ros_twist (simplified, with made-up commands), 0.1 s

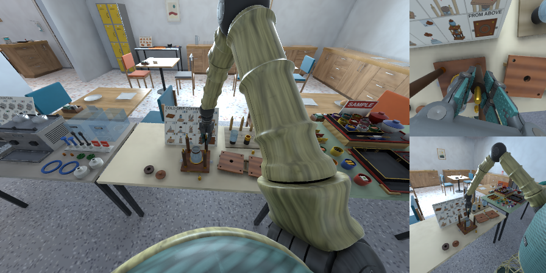R 729 -354 149, -1 1 -100, -81 -59 0, 21. Base. Head -27 41. Camera 126 -37 771, 67 -34 -65, -45 -89 0

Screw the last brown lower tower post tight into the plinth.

twist: {linear: {x: -0.003, y: -0.008, z: 0.010}, angular: {x: -0.02, y: 0.00, z: -2.08}}
gripper: {position: 0.000}
cmd_vel: {linear: {x: 0.000, y: 0.000}, angular: {z: 0.00}}
head: {pan: 0.00, tilt: 0.00}
